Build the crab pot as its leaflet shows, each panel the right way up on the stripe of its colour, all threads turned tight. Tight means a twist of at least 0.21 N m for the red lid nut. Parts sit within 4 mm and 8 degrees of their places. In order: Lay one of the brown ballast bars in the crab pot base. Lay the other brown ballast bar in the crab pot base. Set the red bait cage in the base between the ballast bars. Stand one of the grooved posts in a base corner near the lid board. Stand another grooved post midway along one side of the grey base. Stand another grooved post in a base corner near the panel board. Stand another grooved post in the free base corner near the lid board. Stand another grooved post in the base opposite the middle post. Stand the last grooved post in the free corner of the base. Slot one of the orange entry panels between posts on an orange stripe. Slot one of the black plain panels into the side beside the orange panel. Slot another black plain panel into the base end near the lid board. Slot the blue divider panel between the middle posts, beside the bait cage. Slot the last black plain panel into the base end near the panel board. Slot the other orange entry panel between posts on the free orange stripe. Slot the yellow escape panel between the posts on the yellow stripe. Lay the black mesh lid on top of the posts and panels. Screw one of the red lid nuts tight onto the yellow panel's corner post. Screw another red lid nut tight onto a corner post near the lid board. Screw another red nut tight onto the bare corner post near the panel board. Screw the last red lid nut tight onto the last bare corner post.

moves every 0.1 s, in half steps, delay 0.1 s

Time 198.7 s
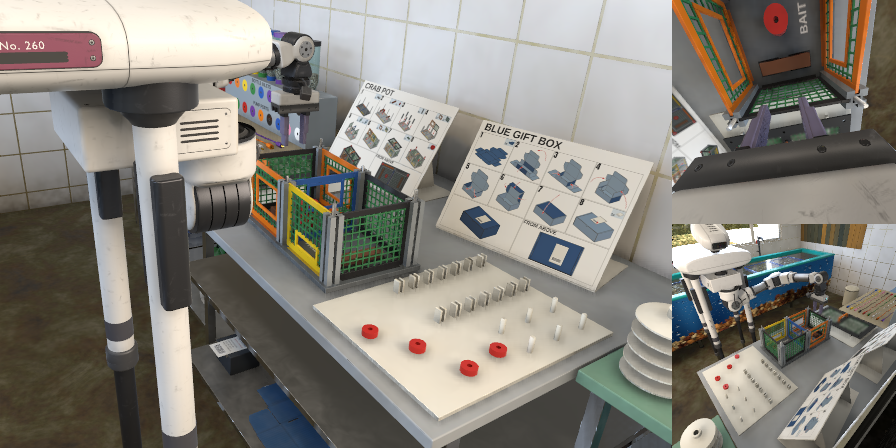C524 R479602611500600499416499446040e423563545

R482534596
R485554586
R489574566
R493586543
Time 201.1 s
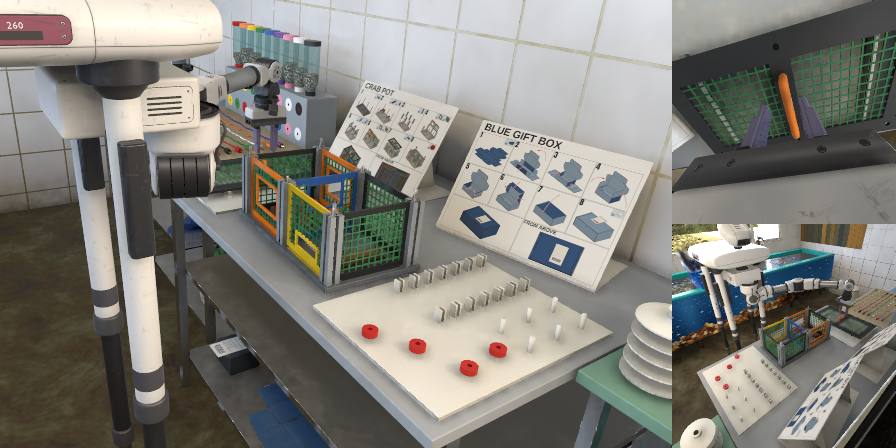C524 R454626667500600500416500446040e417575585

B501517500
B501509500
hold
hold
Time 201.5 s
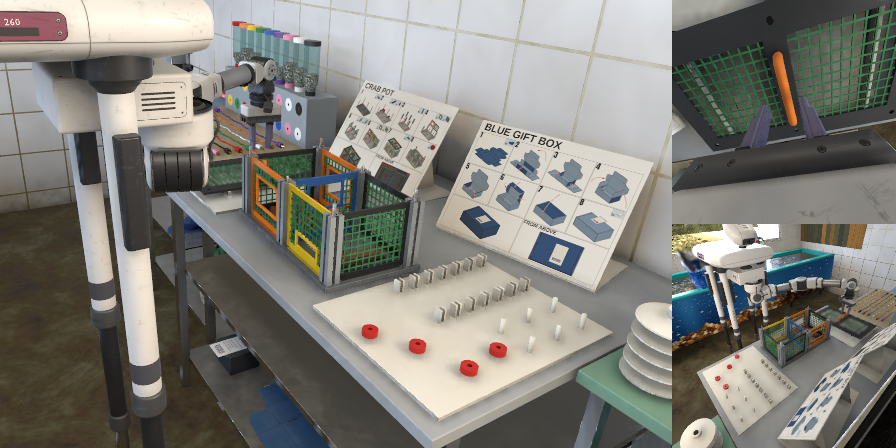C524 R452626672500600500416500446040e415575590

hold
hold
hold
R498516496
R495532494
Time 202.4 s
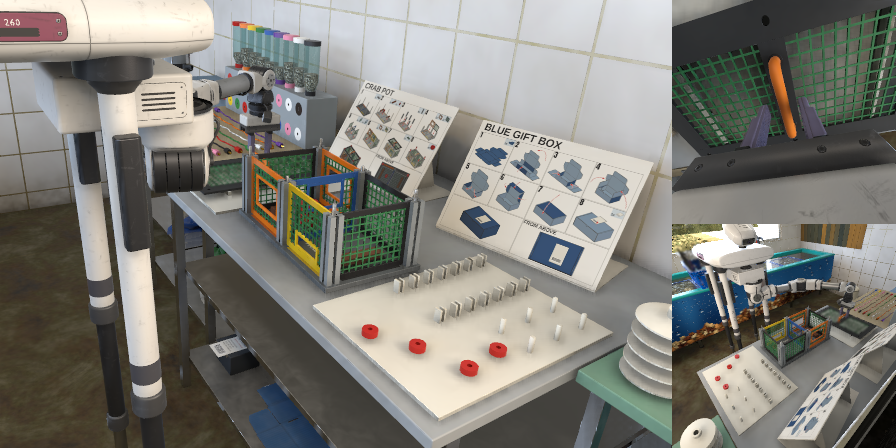C524 R451635670499600500416500445040e412580589

R500522500
R500508500
hold
R500500500500500500460
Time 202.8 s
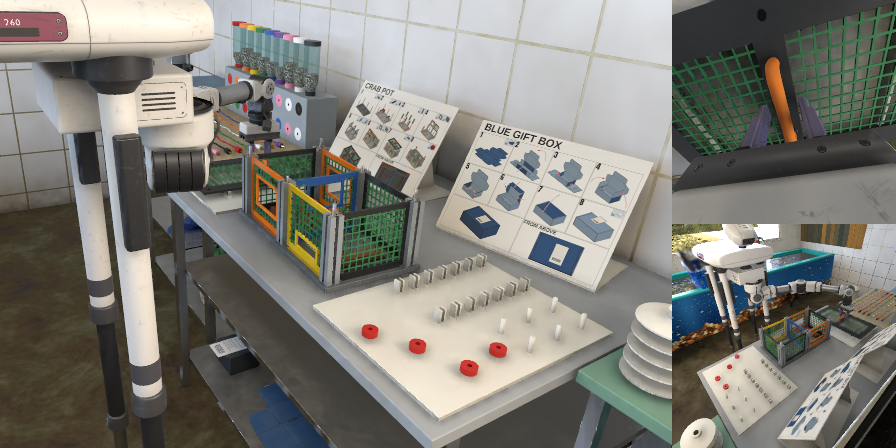C524 R451639670500600500416500445040e412581589

hold
hold
hold
hold
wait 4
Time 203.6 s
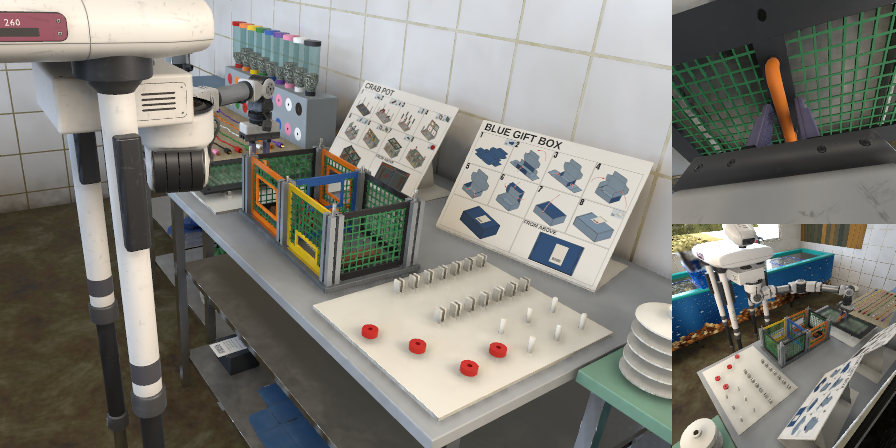C524 R451639670500600500416500445013e412581589

hold
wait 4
R502500498
hold
hold
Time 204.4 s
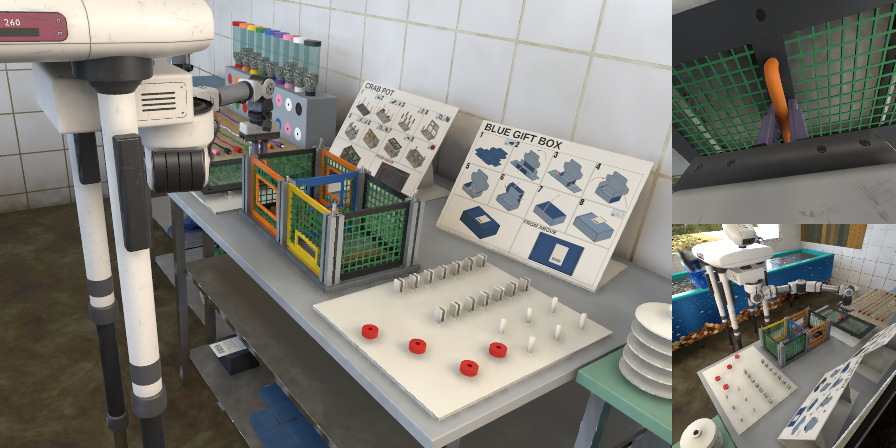C524 R451639670500600500416500445013e412581589

hold
R500478500
R500454500
R500420500
R502398498
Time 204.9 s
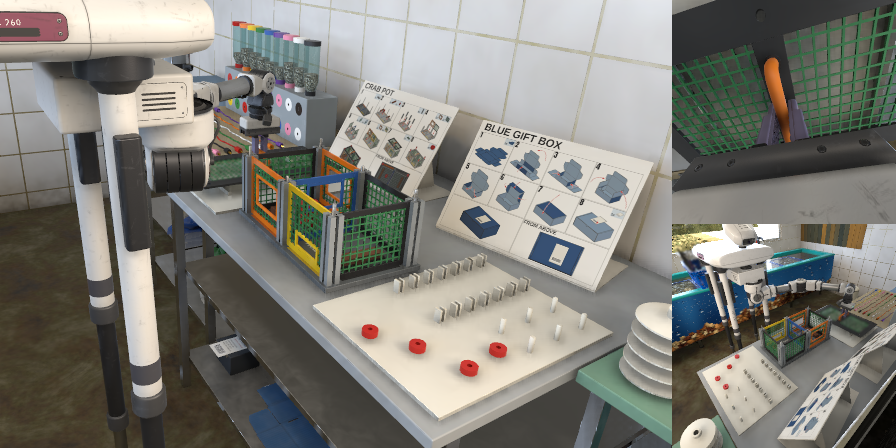C524 R451631670500600500416499445013e412577589

R503386494500504498500
R508388485500508498500
R515392470500514500500
R523402453500520500500
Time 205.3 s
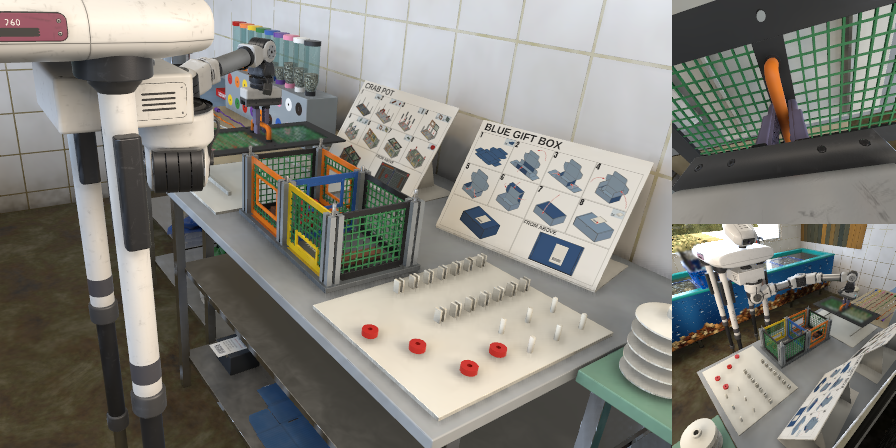C524 R453608667500600500413500450013e413566588

R531420434500528500500
R540440419500534500500
R543460413500538500500
R545476411500540500500
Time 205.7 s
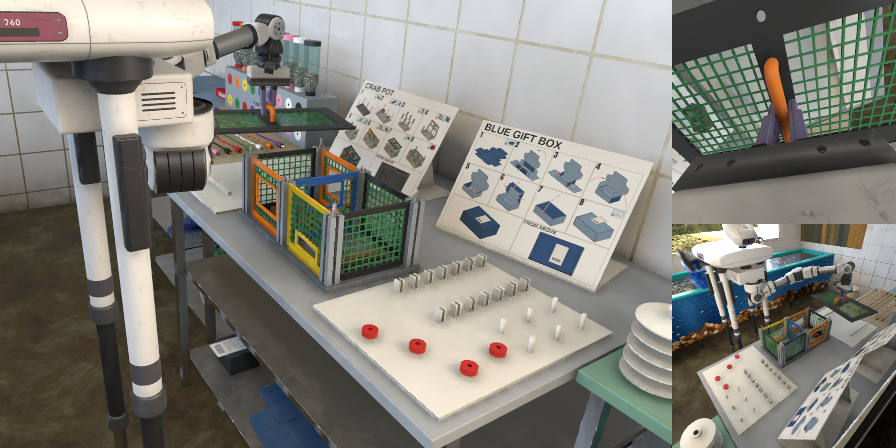C524 R462594649500600501403500476013e405559584

R545488409498540500500e466478480
R545494409498538498500e472476481
R545498409498538498500e476486484
R545500409500540500500
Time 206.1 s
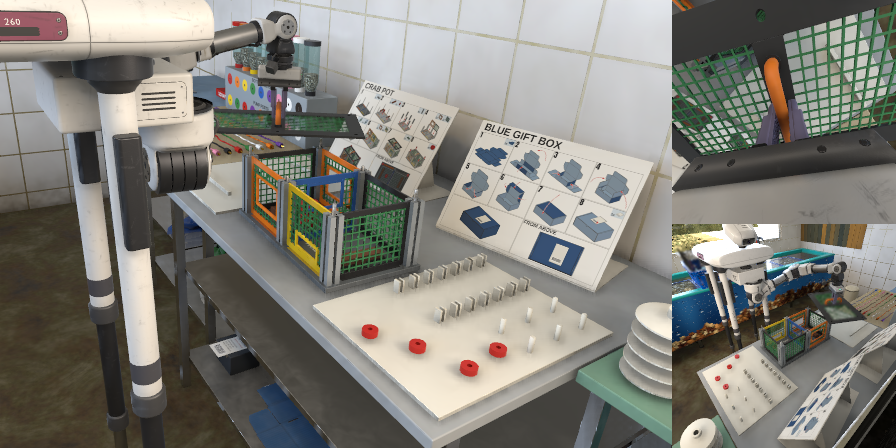C524 R470593632500600500400500501013e399555580

R545498409500540500500
R547496409498540498500
R547496409498540498500
R547498411500540500500
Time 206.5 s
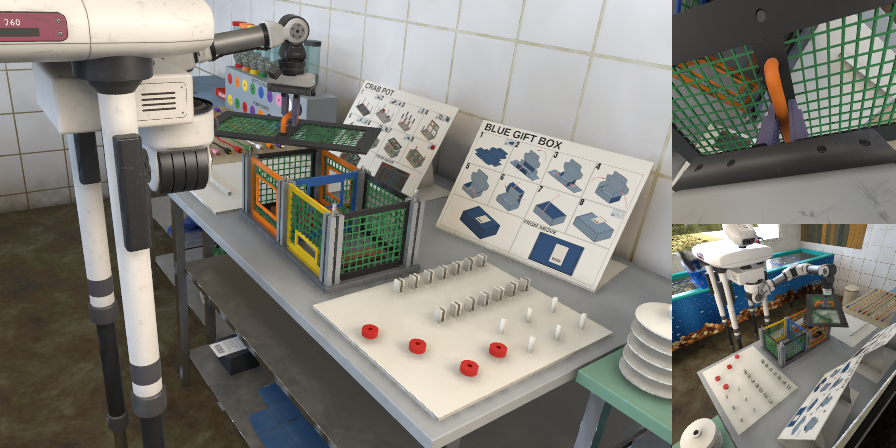C524 R479593613500600500404500530013e397555579

R547498409500540500500
R545498409498538500500
R545496409498538498500
R545496409498540498500
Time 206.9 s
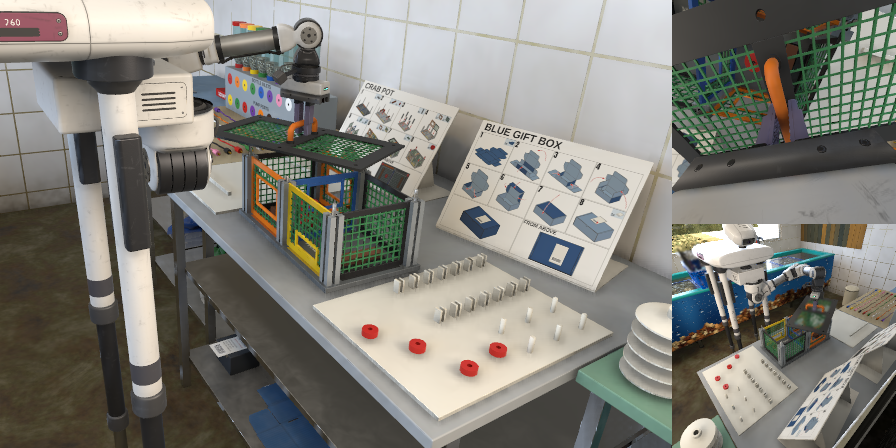C524 R488593594500600500417500556013e401555581

R545496411500540500500e535492510
R545496411500538500500e541490512
R543496413500536500500e545490511
R540496419498536500500e547492511
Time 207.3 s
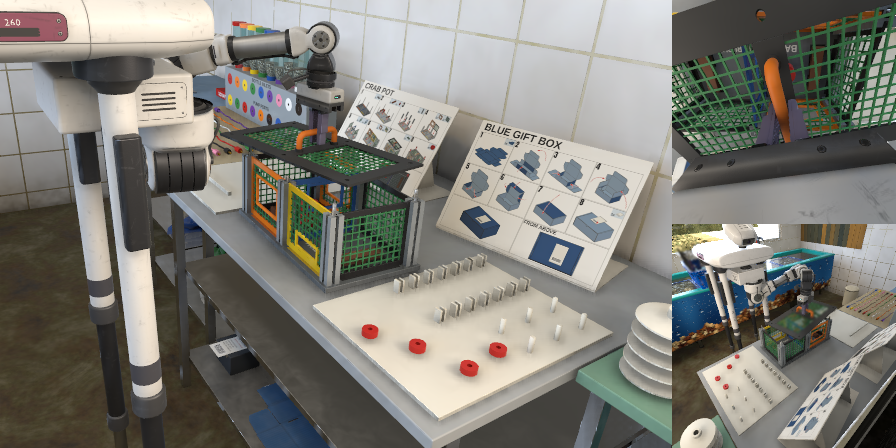C524 R498593572500600500439500579013e409554583

R531498436500528500500
R522496457500518500500
R510496479
hold
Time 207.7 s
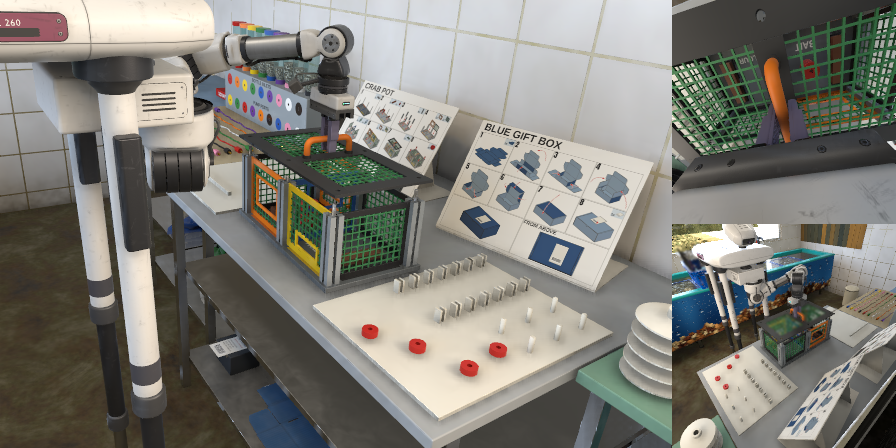C524 R502592565499600500448500586013e416553585

R500498500500500498500
R500498500
R500500500
R498510502
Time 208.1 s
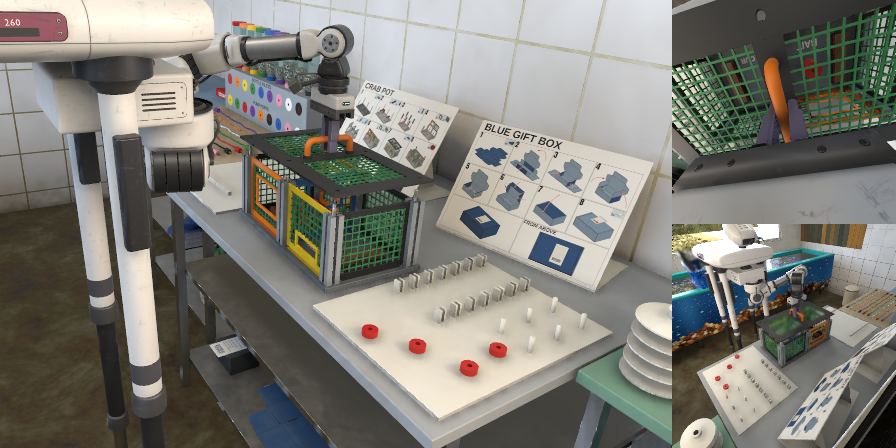C524 R502593565500600500448500586013e416553585

R496520502502500502500
R496520502
R498516500
R500514500
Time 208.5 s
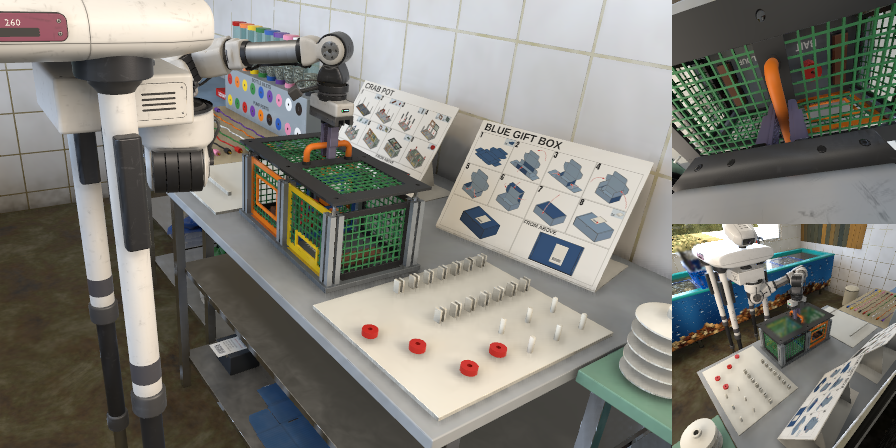C524 R501597565500600501448499586013e415555585

R500512500
R500508500
hold
hold
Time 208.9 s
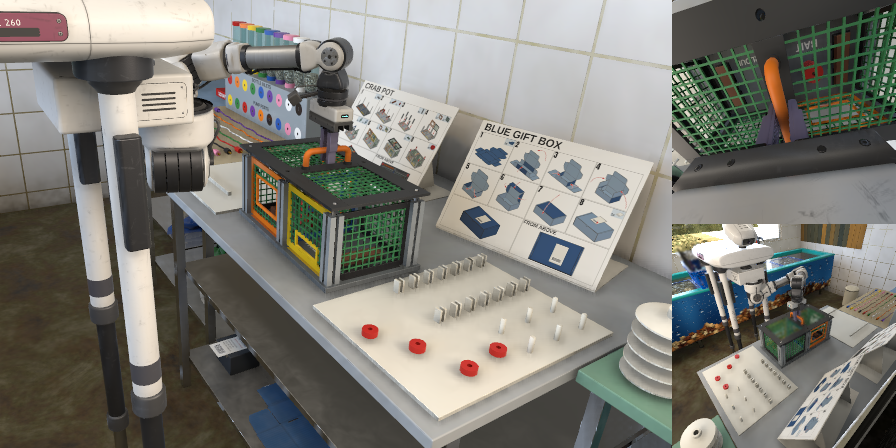C524 R501599565500600501448499586013e415556586

hold
R500508500
R500516500
R500518500
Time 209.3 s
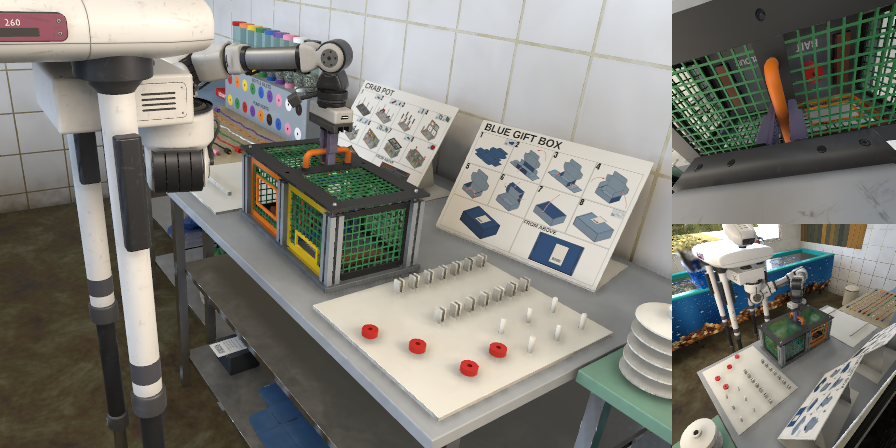C524 R501601565500600501448499586013e415557586

R500514498
hold
hold
hold
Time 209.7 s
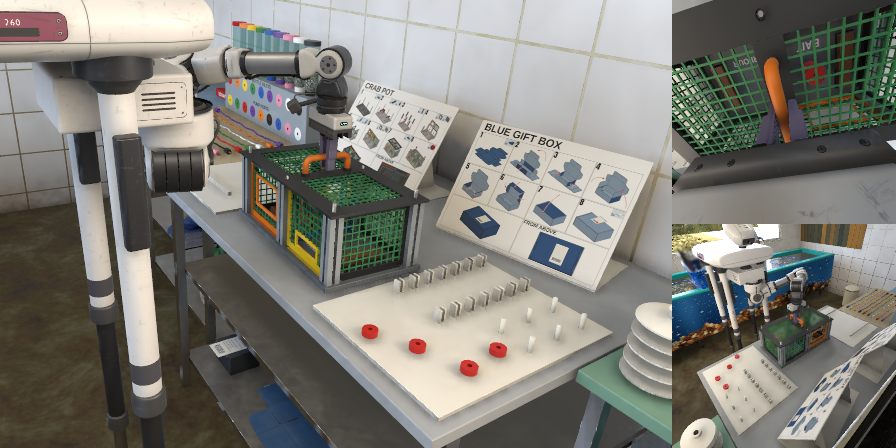C524 R501603565500600501448499586013e415558586

R500500500500500500524
hold
hold
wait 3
R500498500
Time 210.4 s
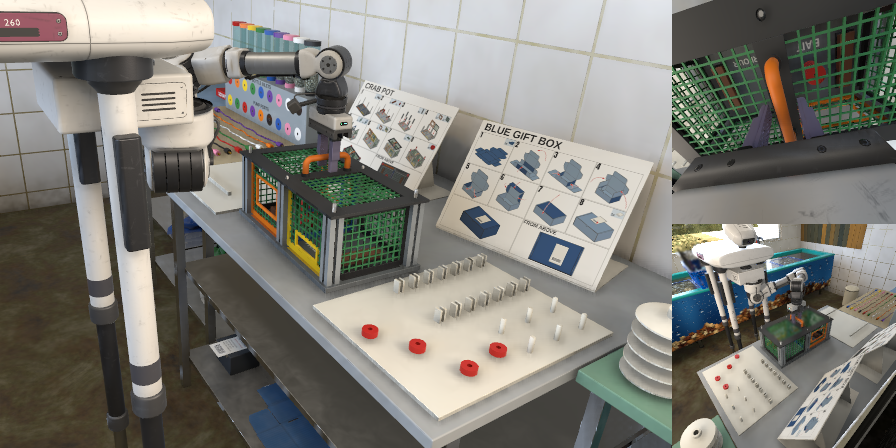C524 R501603565500600501448499586037e415558586

R500480500
R502458498500498500500
R505436487500492500500
R511426473500482500500
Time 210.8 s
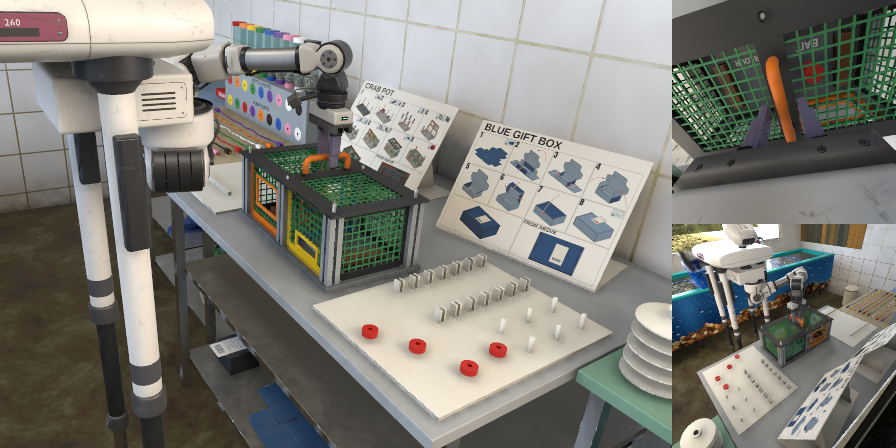C524 R502595564500600501446499584037e416554585

R519438450500466500500e526438481
R527464431500452500510e534440480
R532494420500444500500e550468493
R535516414498440498500e563496505
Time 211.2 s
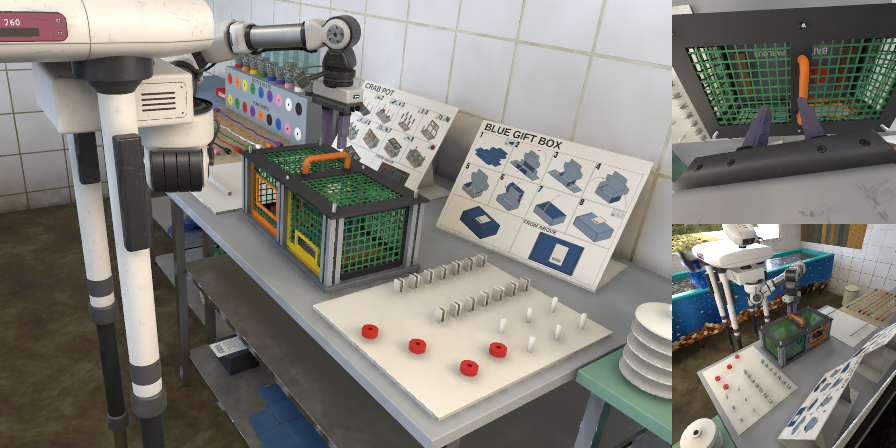C524 R506586553500600502426499568037e424543582

R535528412498438498500e578518514
R535530412500438498500e584520511
R535532412500438500500e587516505
R535532412498438500500e590512496
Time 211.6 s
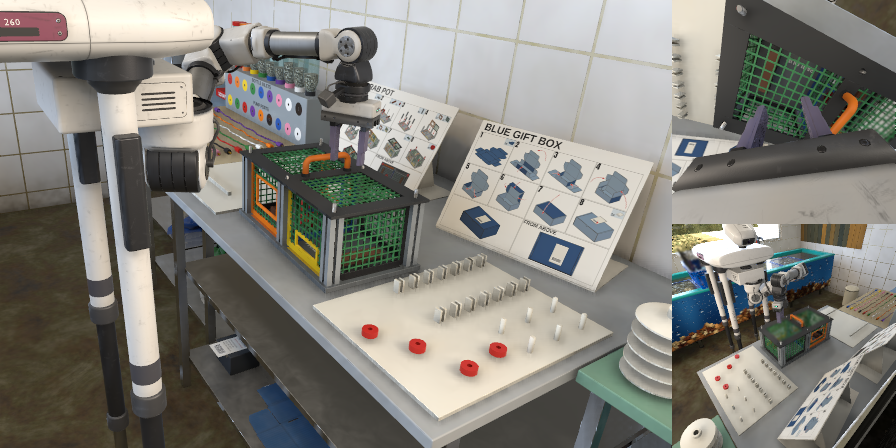C524 R514593532500600501403500524047e441546583

R535532410498438498500e591510490
R535532410500436498500e595514486
R535532412500436498500e598520479
R537532412500438498500e596514472
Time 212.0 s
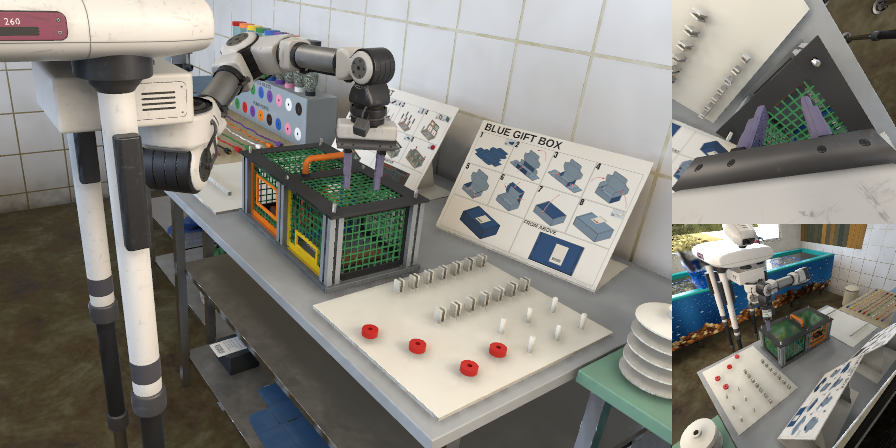C524 R520599516500600501401500484047e461549580

R537532412498438498500e595512464
R535530412498438500500e592510458
R535532412500438500500e592518454
R535532412500436498500e587520448
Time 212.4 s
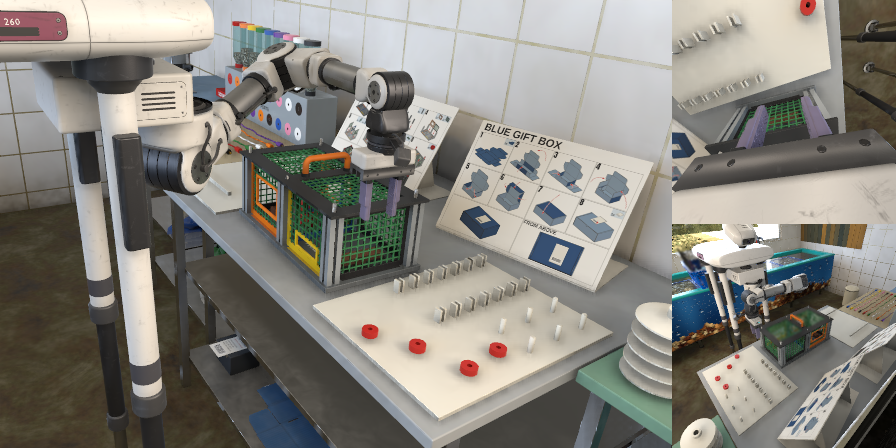C524 R527605497499600501418500443047e481551571

R535532412500436498500e578506441
R535530412498438498500e576512438
R535530412500438498500e576522436
R533534412500438498500e569518430
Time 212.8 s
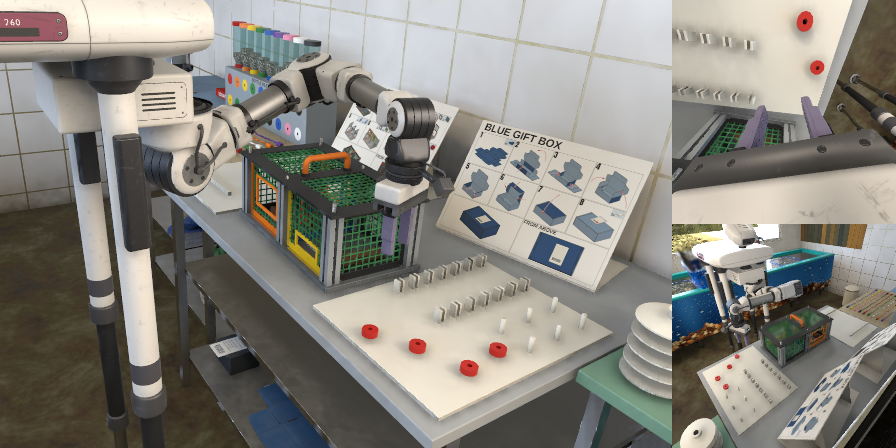C524 R535612478500600500451500413047e498555558

R533538412498438498500e558504425
R533546416498442498500
R527562433500454500500
R519576454500466500500
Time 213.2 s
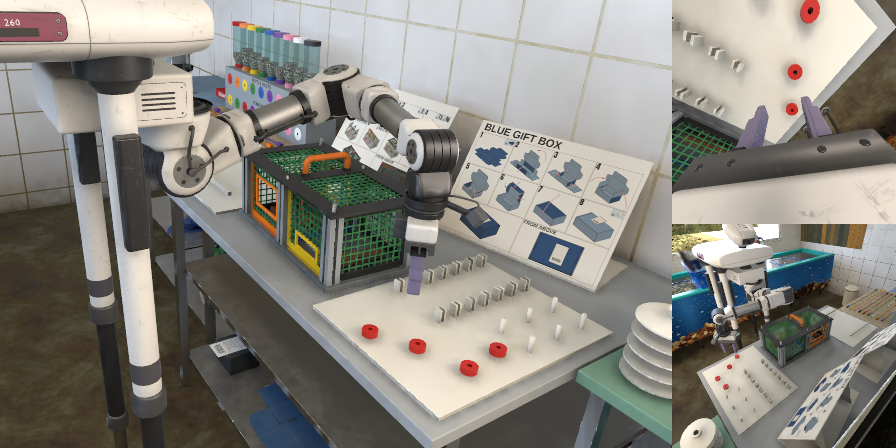C524 R541621460500600500492500400047e509557543

R510570477500482498500
R503550494498494498500
R500524500
R500508502
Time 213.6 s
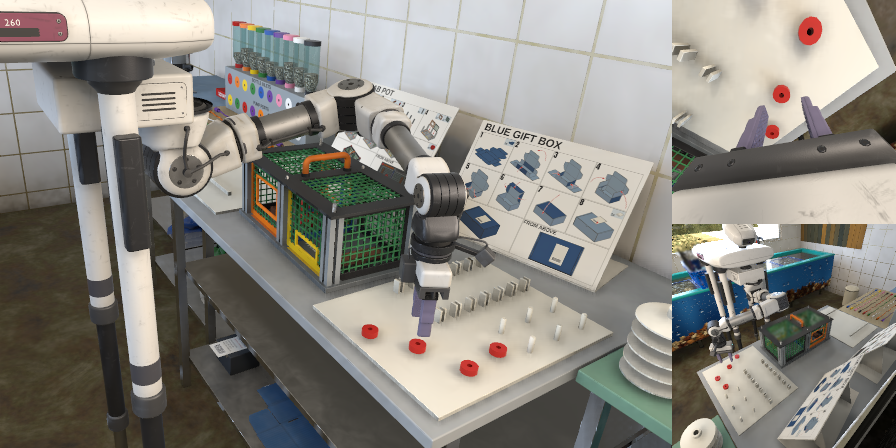C524 R543634456500600500504500400047e512561540

R498500500500500500500
hold
R500502500
R502514502
R502528504
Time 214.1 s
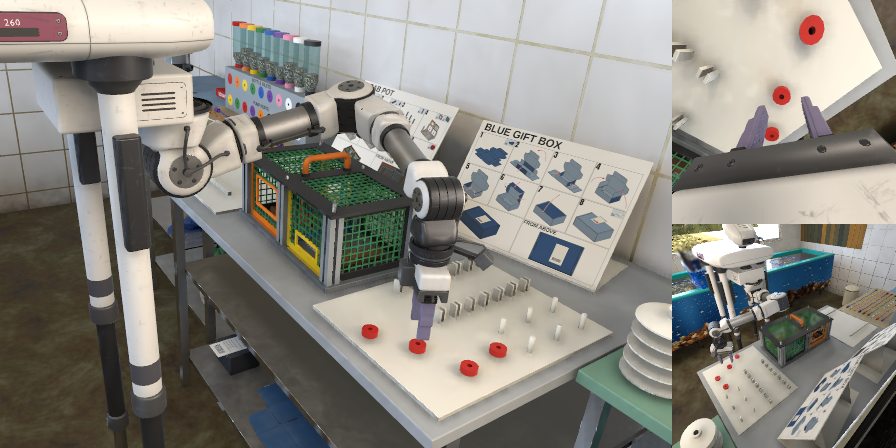C524 R543635456500600500504500400047e512562540

R500536504
R500540504
R500536502
R500530500
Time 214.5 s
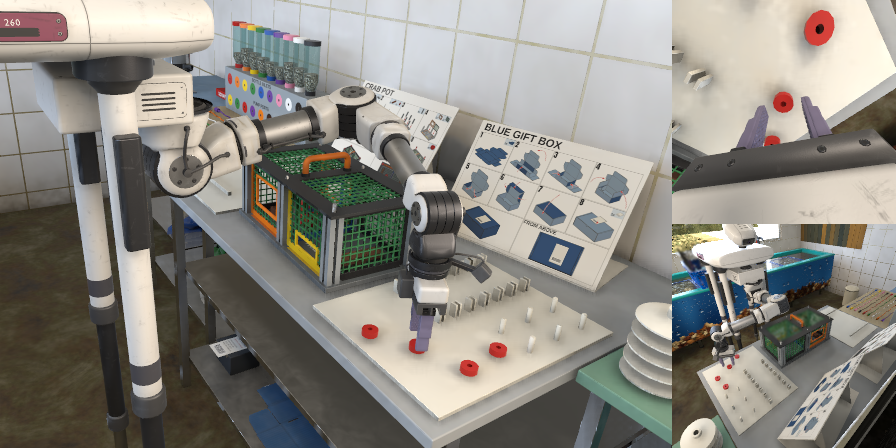C524 R543642457500600500504500400047e513566540

R500516500
hold
hold
R500500502500500500460
R500500502500500500460
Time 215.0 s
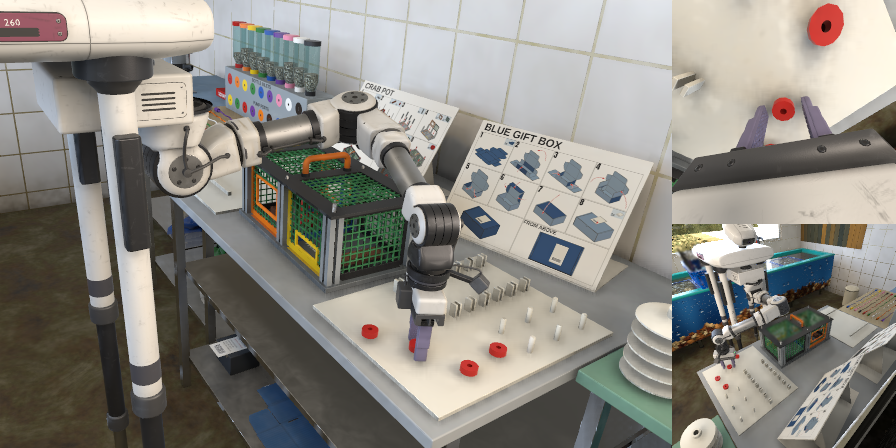C524 R543645457500600500504500400047e513567540

R500500500500500500460
hold
R500500500500500500466
hold
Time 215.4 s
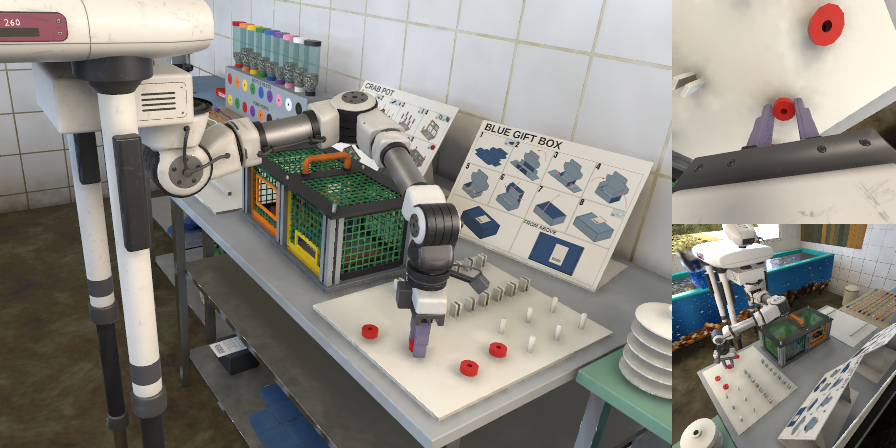C524 R543645457500600500504500400028e513567540

R500500500
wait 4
R500480500
R498456504500496500500
R486432520500482500500
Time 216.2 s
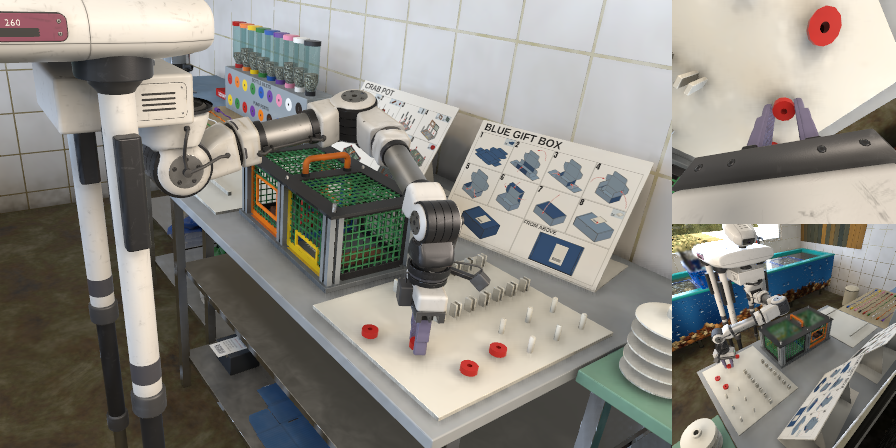C524 R543641457500600500505500400028e513564541

R472422537500468500500
R460424555500452500500
R451430566500442502500e442456562
R447436570500438502500e441482569
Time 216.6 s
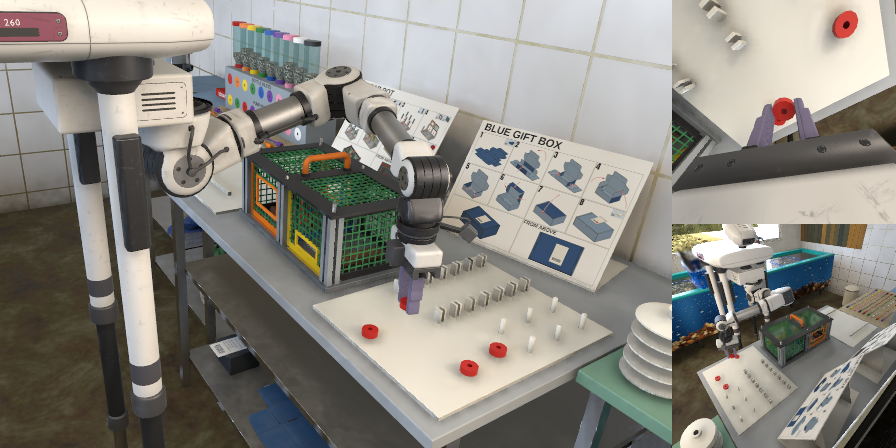C524 R536625468501600500536499407028e503554551

R447436570500436502500e437490569
R447436570500436502500e437502567
R447434572500436502500e430492560
R447436572500436502500e422482557
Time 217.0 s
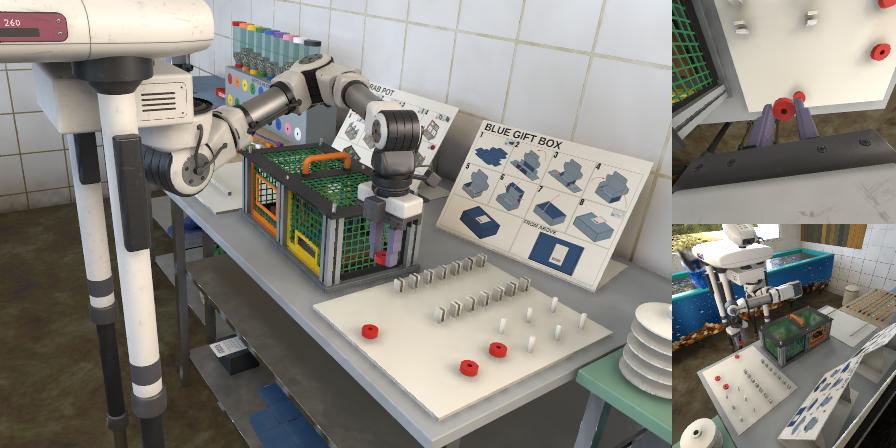C524 R525612482500600500574499433028e489553566

R447436570500436502500e423494554
R447434570500436502500e419494549
R447436572500436502500e408482542
R449436570500438500500e399470533
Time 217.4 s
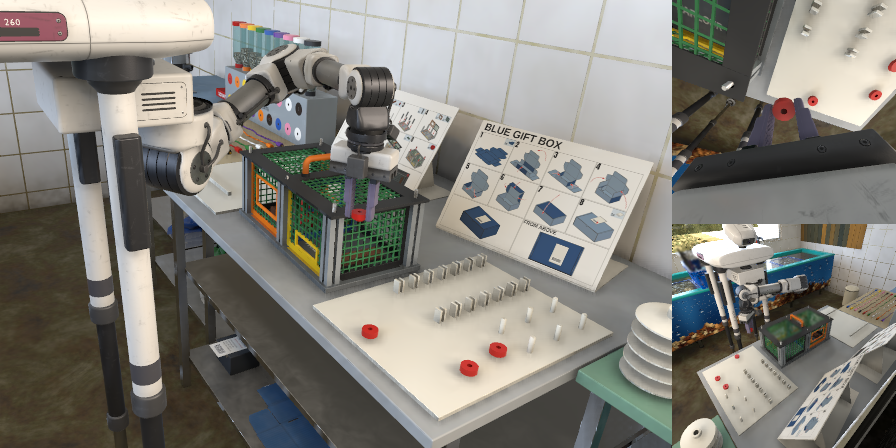C524 R514598497500600500596500473028e470549577

R452440563500444500500e402472525
R463454550500456502500e423478516
R476470535500468502500e449486507
R490484517
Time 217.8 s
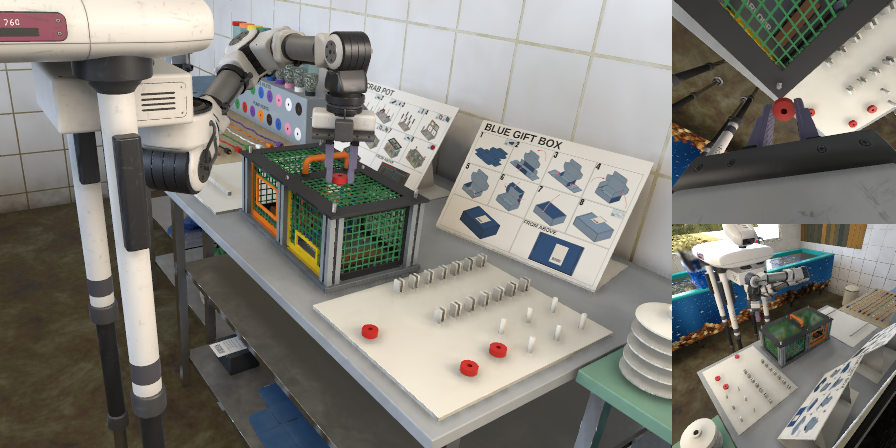C524 R506588508500600500600500506028e454545581

hold
hold
R500502500500498500500
hold
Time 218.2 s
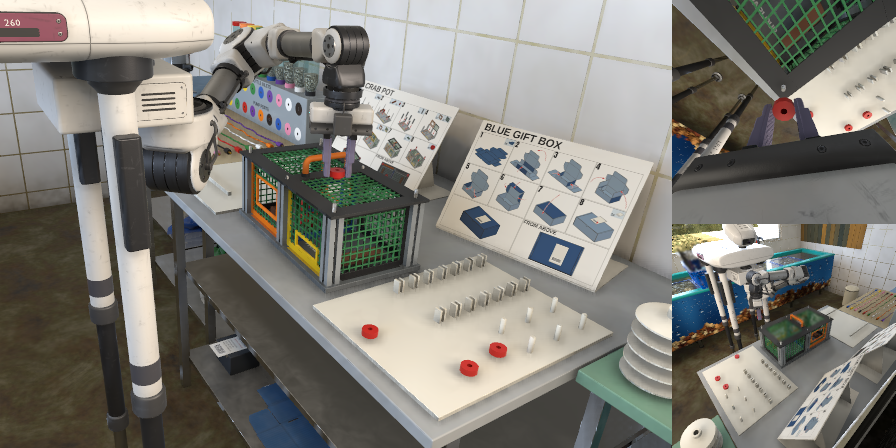C524 R505588509500600500600500509028e453545581

R500500500500500500500
R500502500
R500514502
R500528502
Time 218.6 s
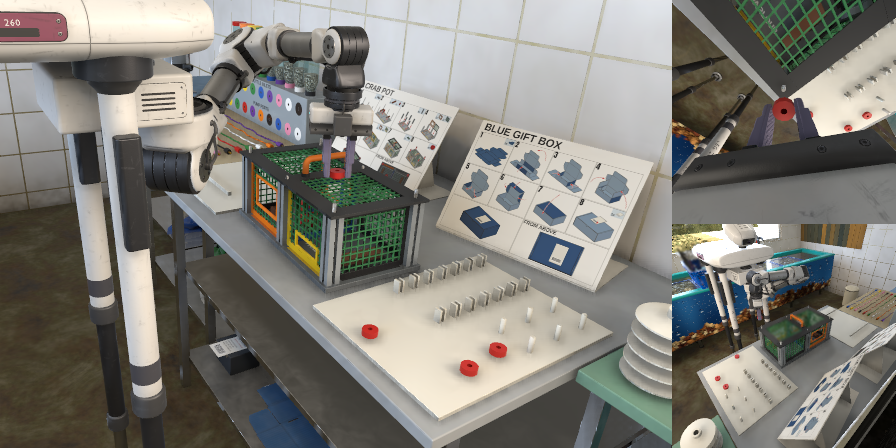C524 R506589509500600500600500508028e453545581

R498538502
R498542504
R498538504
R500532500502500500500
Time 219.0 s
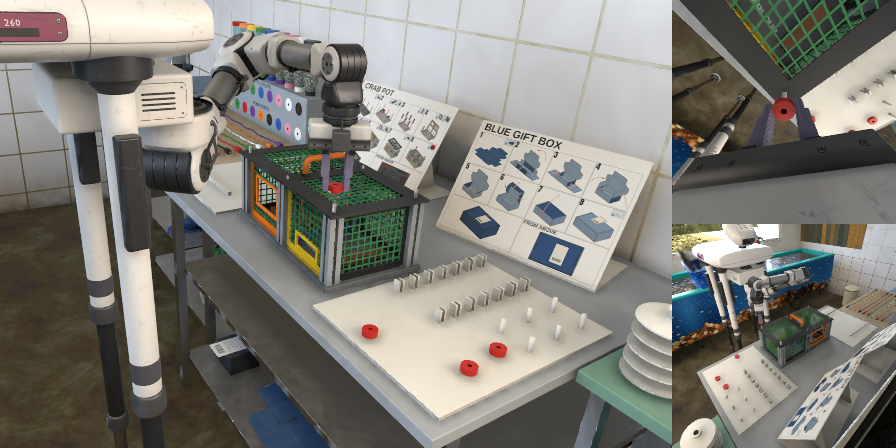C524 R505597510500600500600500508028e452548582

R500524500
R500520500
R500516500
R500516500
